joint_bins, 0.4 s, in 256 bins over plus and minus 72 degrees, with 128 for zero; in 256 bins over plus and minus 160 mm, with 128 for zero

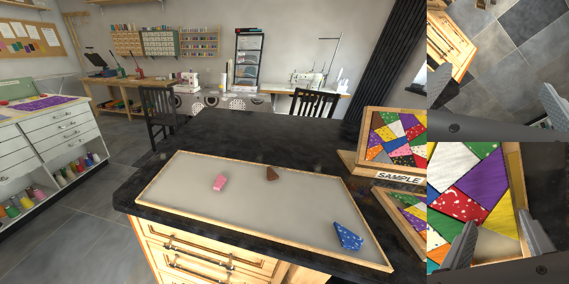R joints 97 104 -98 45 -90 87 -110, 124 -774 37, 0 0 -100, 77 -63 0, 53. L joints 15 141 34 99 -24 115 -145, 218 263 433, 0 0 -100, 0 100 0, 110. Torso joints 449. Base. Head -23 31. Camera 123 -35 411, 79 -34 -51, -39 -92 0

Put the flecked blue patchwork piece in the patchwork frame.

127 128 132 128 126 130 128 119 128 128 128 128 128 128 128 255 128 128 128 128 128 128
